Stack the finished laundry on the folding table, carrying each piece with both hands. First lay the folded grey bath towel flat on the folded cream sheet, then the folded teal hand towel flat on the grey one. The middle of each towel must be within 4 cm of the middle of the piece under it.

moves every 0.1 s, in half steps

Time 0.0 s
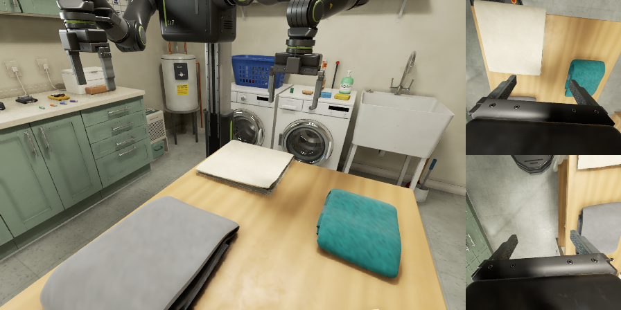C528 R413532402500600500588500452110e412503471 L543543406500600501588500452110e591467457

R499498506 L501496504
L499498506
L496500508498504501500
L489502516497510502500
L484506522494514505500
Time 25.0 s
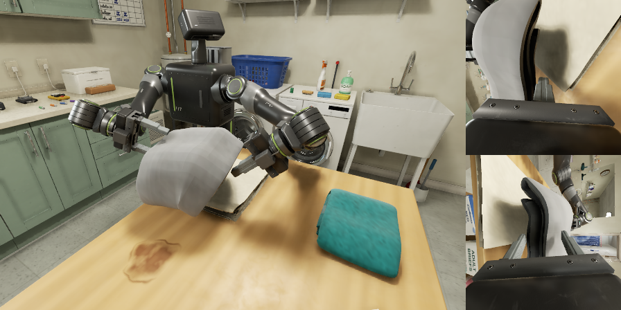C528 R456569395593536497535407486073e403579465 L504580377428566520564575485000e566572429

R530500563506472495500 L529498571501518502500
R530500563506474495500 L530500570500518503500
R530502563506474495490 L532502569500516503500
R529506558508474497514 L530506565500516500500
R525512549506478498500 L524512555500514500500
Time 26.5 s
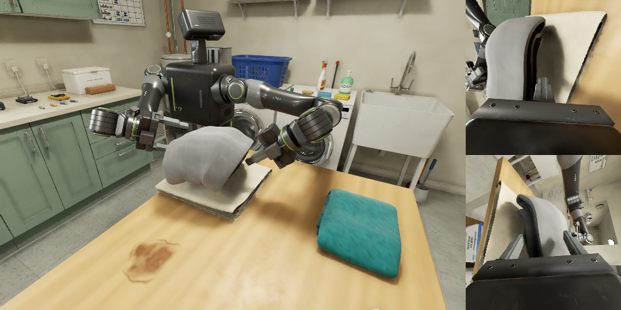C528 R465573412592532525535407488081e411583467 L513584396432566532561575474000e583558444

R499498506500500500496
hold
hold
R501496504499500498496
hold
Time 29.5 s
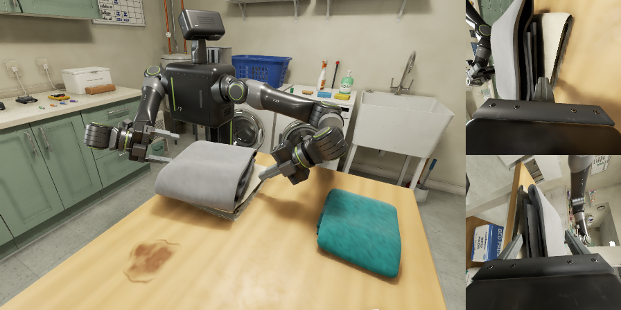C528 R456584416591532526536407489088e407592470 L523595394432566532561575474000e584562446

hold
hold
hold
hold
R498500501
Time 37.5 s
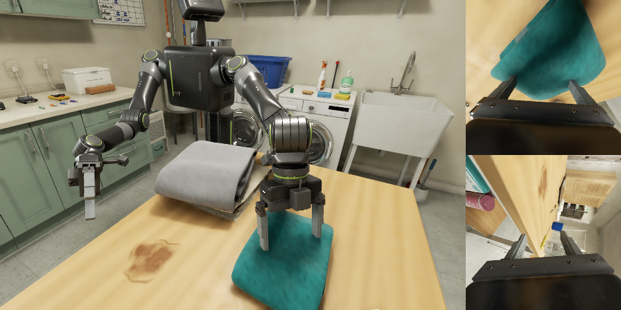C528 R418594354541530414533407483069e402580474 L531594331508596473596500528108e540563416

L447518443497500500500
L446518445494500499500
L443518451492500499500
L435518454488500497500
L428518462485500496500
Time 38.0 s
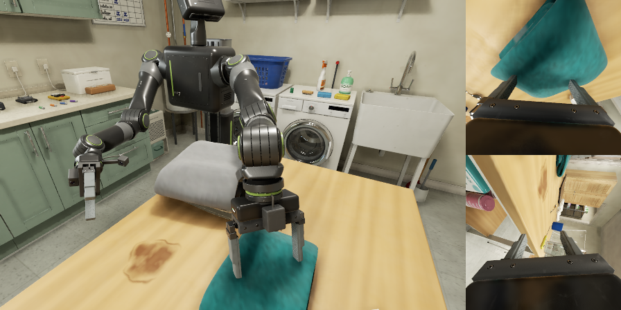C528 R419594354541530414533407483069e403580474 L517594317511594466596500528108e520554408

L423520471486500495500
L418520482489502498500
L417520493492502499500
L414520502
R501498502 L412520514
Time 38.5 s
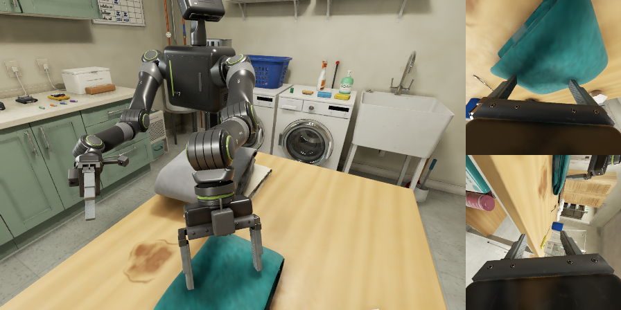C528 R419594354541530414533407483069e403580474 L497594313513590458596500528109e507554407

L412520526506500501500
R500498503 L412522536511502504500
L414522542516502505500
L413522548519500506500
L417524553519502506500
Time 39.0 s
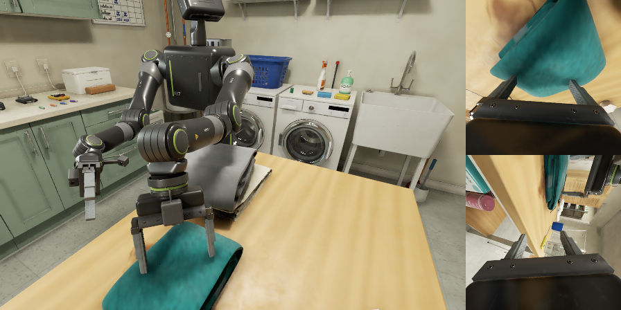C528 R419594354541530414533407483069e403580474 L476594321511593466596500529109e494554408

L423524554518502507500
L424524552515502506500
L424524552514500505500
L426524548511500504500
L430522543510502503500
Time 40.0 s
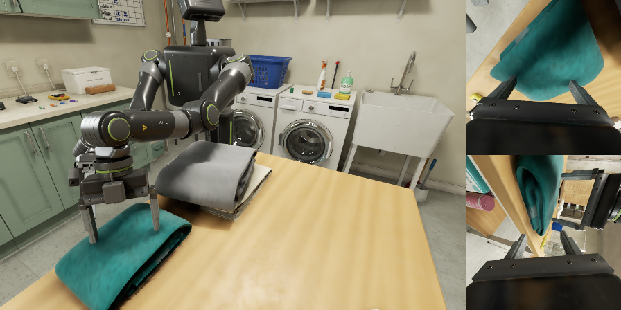C528 R419594354541530414533407483069e403580474 L447594336508597475596500528109e478554413

hold
hold
hold
L499518506
L510512500
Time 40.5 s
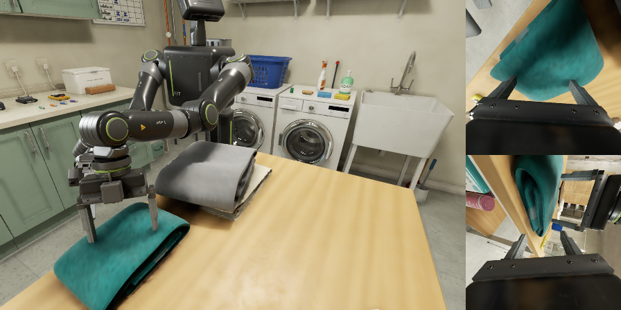C528 R419594354541530414533407483069e403580474 L446594336508597476596500528109e477554413

L532500489
L553488477
L571474471
L572464473500498503460
R499494508500500500500 L558468481502492506460
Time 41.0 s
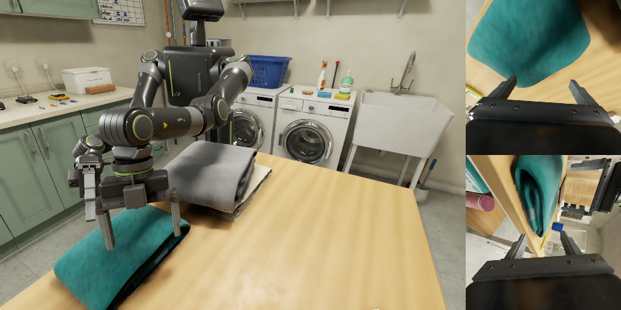C528 R419594353541531414533407483069e403580474 L462590328506597477596501530110e485549409

R494498509 L539478488503488510460
L523492497504482515500
L517502502505476516460
L512504506507474520460
L509504508506472521460
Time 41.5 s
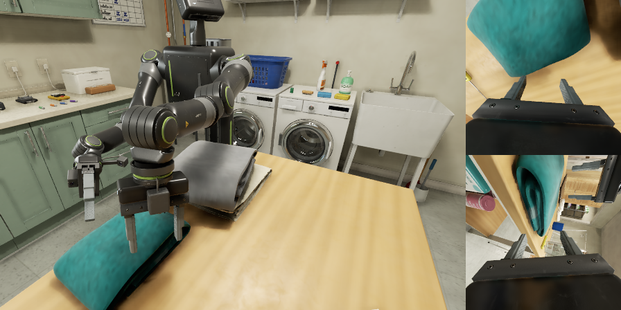C528 R418594354541531414533407483069e403580475 L467589326495598483586513549066e489540406

L510506510506472521460
L510508510506472521460
L507506510507474522460
L507506510509474521470
L509504508507472520500
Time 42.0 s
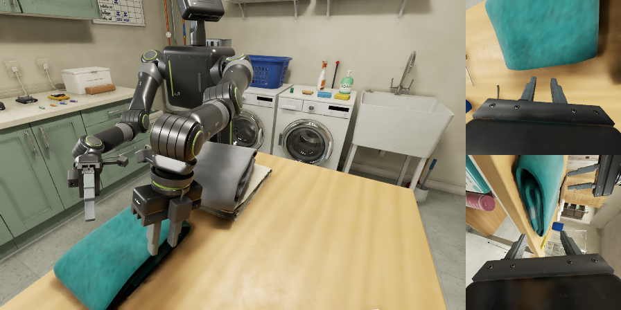C528 R418594354541531414533407483069e403580475 L469591325479597487567524571030e495541405

L507504510506472521500
L509506508506472521500
L508506507507472522500
L508504507507472522500
L508504507506474521500
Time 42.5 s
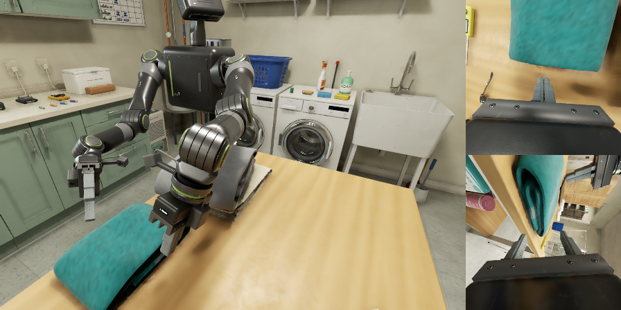C528 R418594354541531414533407483069e403580475 L471593325464592485540529587000e503548406

L508506507506474521500
R501496504 L506508505506474521500
R507498502 L506518505505478516500
R513502500500502500500 L504526505504484512500
R518506497500504500500 L502534506
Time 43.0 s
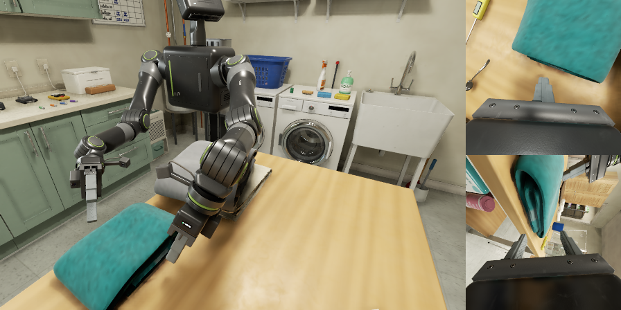C528 R420595353540531414533407482069e404580474 L473599324454587482517529594000e510556407

R522506493498504501500 L502536506500496503500
R519504496498504501500 L500528507
R514502499 L500516507
R507500502 L498506507
hold
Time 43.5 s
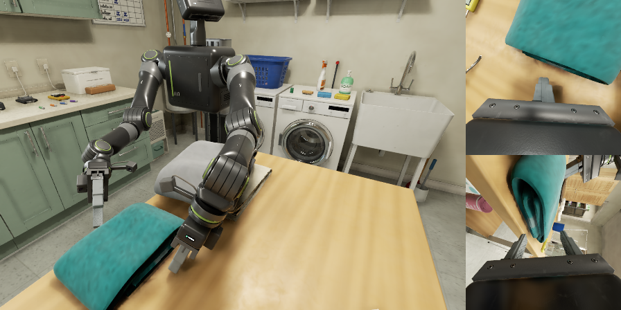C528 R424596350538530413533407482069e406577473 L473605324454586481516529594000e510558408

hold
hold
hold
hold
R500496507 L502496509
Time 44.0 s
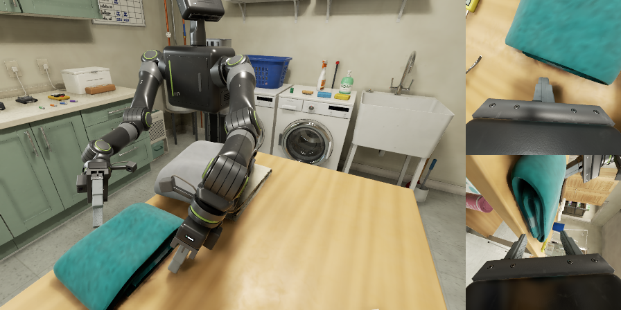C528 R424596350538530413533407482069e406577473 L473605324454587481516529594000e510558408

L501494512
hold
R500496507
hold
hold
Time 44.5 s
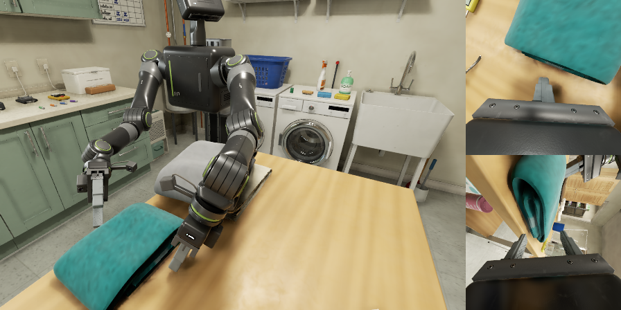C528 R424596351538530413533407482069e406577473 L473605325454587481516529594000e510560409

R505498504 L494500505502502499500
R511498502 L489504506
R516498498 L483502510503504498500
R519496496500502500500 L482500516504504499500
R519496496 L480496517
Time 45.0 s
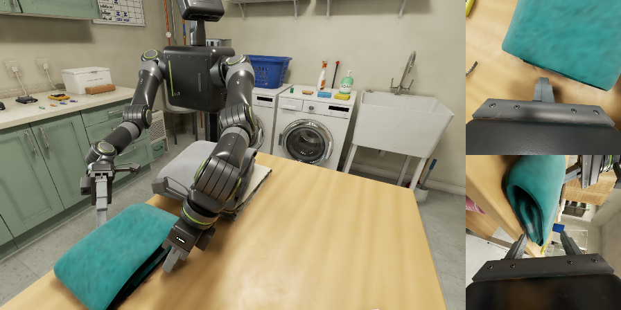C528 R427597349538530412533407482069e408574471 L470606325454587485519527595000e506555407

R520496497500500500497 L482500519501502502500
R517496500 L483498518502504503500
R516496501 L485496516
R509494506 L490494513501502502500
hold
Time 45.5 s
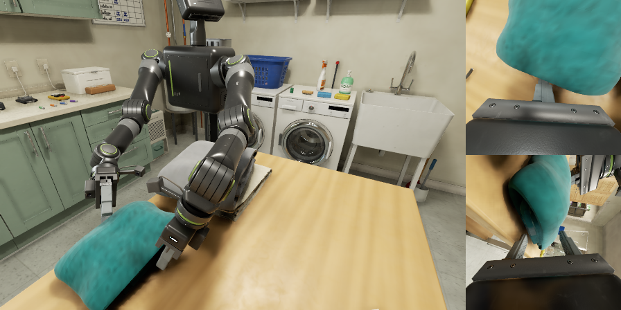C528 R431597346537531413533407482066e409568467 L466606327452587488521525595000e505556408

R501490512500500500497 L497490510
R501486512 L498488511
R503478510499500498497 L500480510
R503468510 L500472510
R503456510 L497458510500500500500
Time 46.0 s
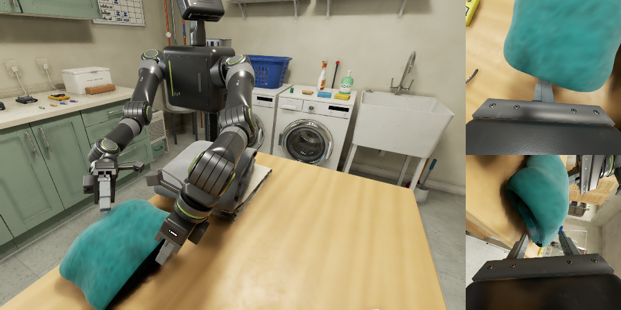C528 R431593346537531412533407481063e409569468 L466602328452587488521525595000e506556408

R503448510 L497448510
R503440510500498500497 L496440508502500499500
R503436510 L496438508
R503434508 L496434508503500500500
R505434506 L499434508
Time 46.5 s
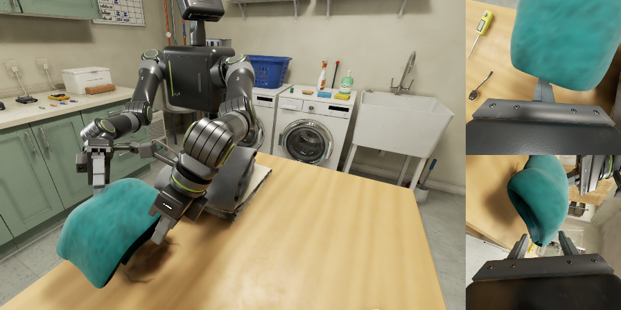C528 R431578347537531413533408481062e410570469 L466587327453588489521523595000e505550406

R505434506 L496434508501498502500
R502436506 L496436508
R502436506 L497436510501498502500
R504436505 L497436510503498500500
R504446505 L497446510503498500500
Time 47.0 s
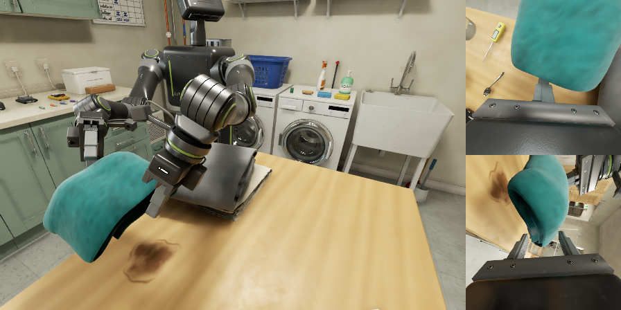C528 R431562347537531413533408481062e409565466 L466571327453588490519521596000e505540404

R502460506 L496460508501498502500
R504478505 L496478508
R504490505
L497496510
hold
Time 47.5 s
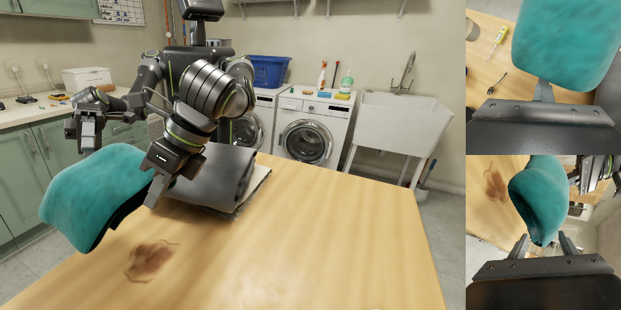C528 R431558347537531413533408481062e408563466 L466567327453587490519521596000e504536404

hold
R507494510499496498500 L499496516
R512494516499492498500 L504496522501500502500
R518494524500486497500 L510494533502502503500
R524492532503480498500 L514492545502504506500
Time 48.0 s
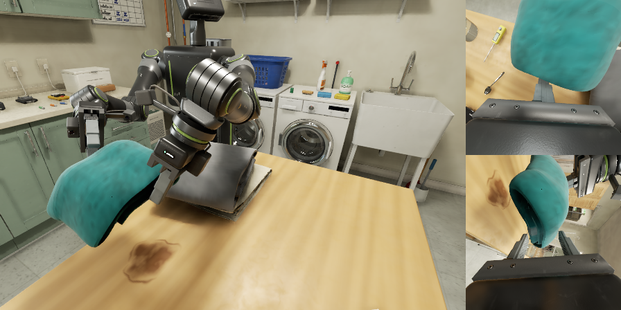C528 R433557350544531416533407483062e408564466 L468567331451587491519520596000e508542404

R529490541505476496500 L519490556503506508500
R532490549505472496500 L524490562505506506500
R533492550506470495500 L527490565505506504500
R533494553508468494500 L528492567505506504500
R531496554509466496497 L528496567505506504500
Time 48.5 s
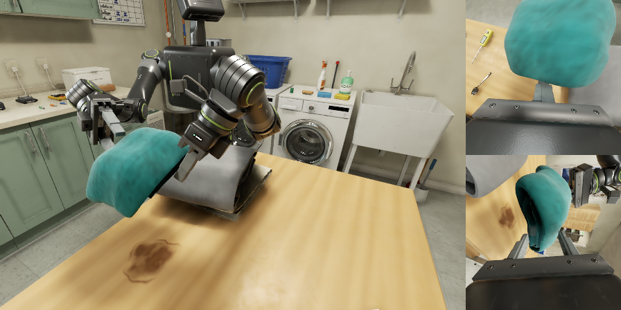C528 R441556362565535433534407485061e406566467 L476565347447585497523518596000e523555408

R531498554508468497500 L530498565505506504500
R534498555508468497500 L531498564504506502500
R534500555509468496500 L532498566
R534498555509468496500 L531498567500504497500
R532498556509468496497 L530498565501506494500
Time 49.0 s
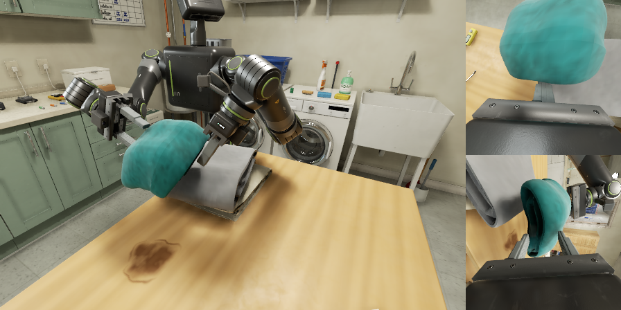C528 R450556375583537458535407487058e405566467 L485566364448585501528516595000e541561415

R532500556508466497500 L530500565502506493500
R531500554508466497497 L531502564501506492500
R531500554509468496500 L533502563501508492500
R529500555509468496500 L533500563500508493500
R529500555508468497497 L532502566501508494500
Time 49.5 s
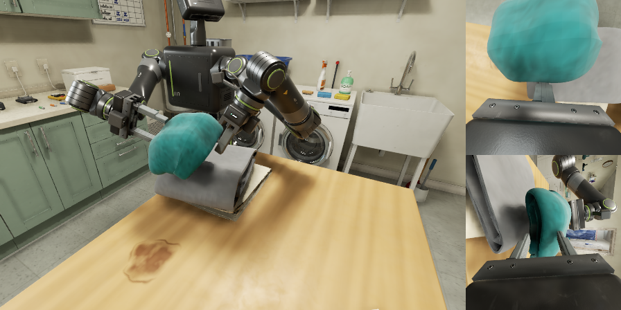C528 R458557389592536488535407490055e406563465 L494566380454589504534514593000e557559423

R531502557508468497500 L532504566501508494500
R531506557510468497500 L533508563501506494500
R527510555510468497500 L531510561502506493500
R525516549508472497500 L528516557502506493500
R520522540506478498500 L522524546501506494500
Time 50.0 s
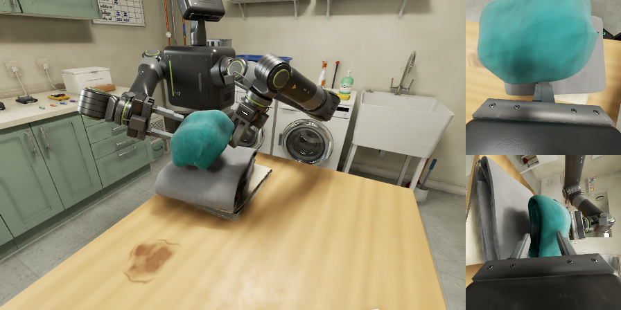C528 R466561402593534516536407492054e410560464 L503570395460591507540511591000e574549435

R512528529504486499500 L513528528
R504518515 L504516512
L500504503500502500500
hold
hold
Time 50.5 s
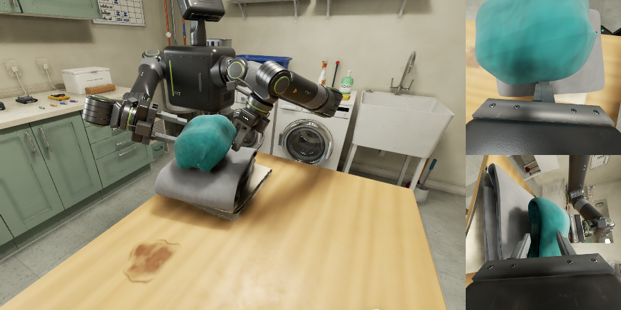C528 R467564404592534521536407493054e411561465 L504574397460591508542510590000e578547438

R499498506500500500500
hold
hold
hold
hold
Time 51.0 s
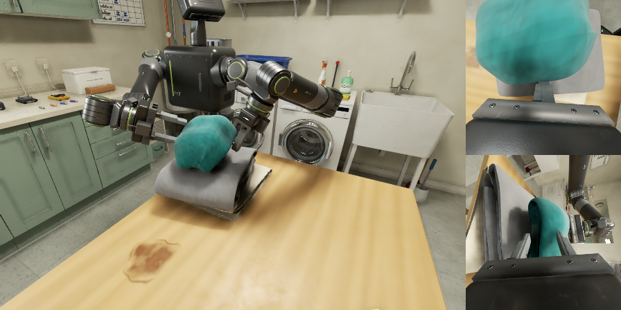C528 R466564404592534521536407493054e411561465 L504574397460591508542510590000e578547438

R499504506500500500515 L501504504
R500510507 L504510505
R499518508501500502500 L505514504500502497500
R498522507 L505516504
R495520506500500503500 L507514502
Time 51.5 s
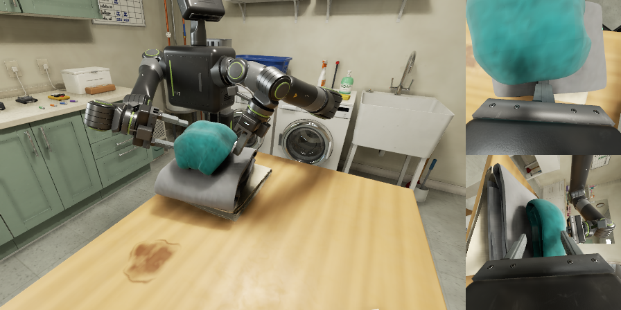C528 R466568405592534521536407493070e411563465 L505578397461592509543509590000e578549439

R492516506 L510512503
R486512505 L513506500500502497500
R482506506 L517502500
R478498507 L520498497499502496500
R473494508 L523496497499504496500
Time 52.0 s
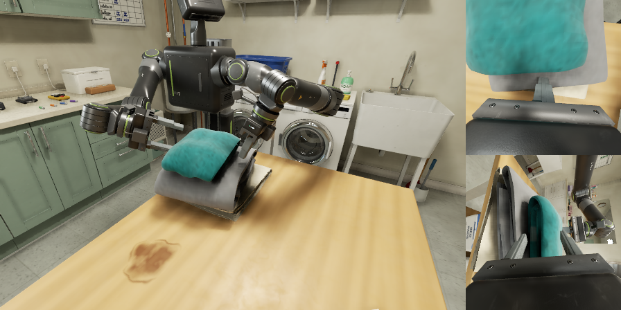C528 R462570405591535521537407493069e410565466 L509579396464593510545508589000e580547441

R472494506 L522496499501504494500
R478496507 L519496498
R488498504
L504498502
hold
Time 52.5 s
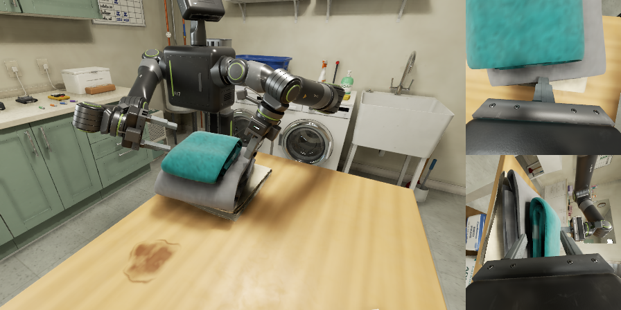C528 R458569405591535521537407493069e407565466 L513579395466593511546507588000e580545441

R499496506
hold
hold
hold
hold
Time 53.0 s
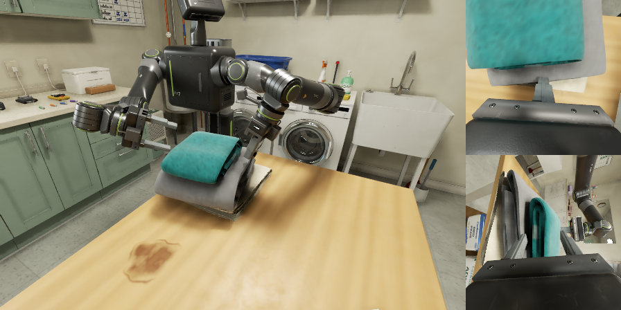C528 R458569405591535521537407493069e407565466 L513579395466593511546507588000e580545441

R498500504 L498498501
hold
R500500503
L501498502
hold
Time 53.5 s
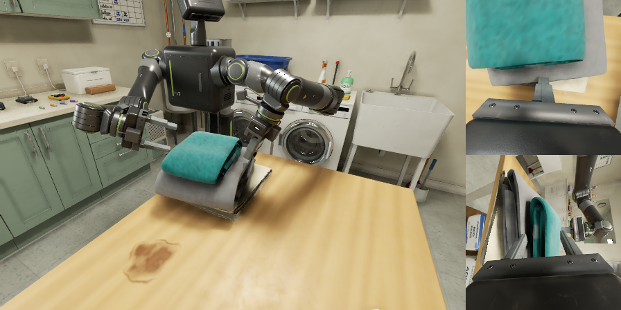C528 R458570405591535521537407493069e407565466 L513579395466593511546507589000e580546441

hold
L509494498
L520488493
L536482485
L553476477
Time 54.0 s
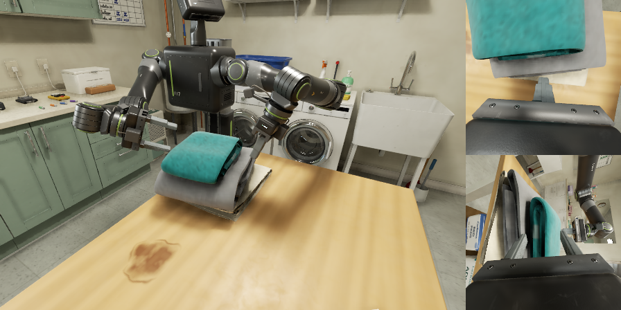C528 R458570405591535521537407493069e407565466 L518576391466593511546507588000e581542442

L558470474
L551468474500498500530
L521468484501492502500
L488470497502488503500
L452470509504486505500
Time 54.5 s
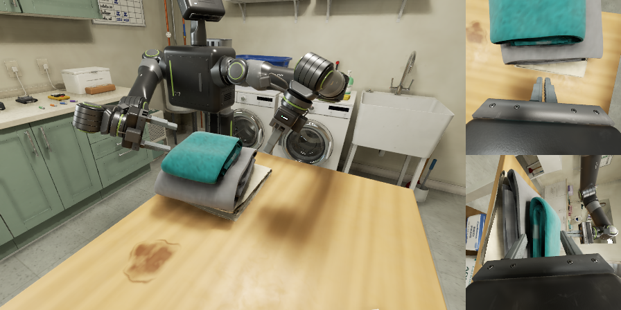C528 R458570405591535521537407493069e407565466 L524568386463592510540506591011e582536442

L427472520505484506500
L415474524505482506500
L413476524505480506500
L413476524505480506500
L414474522506482508500
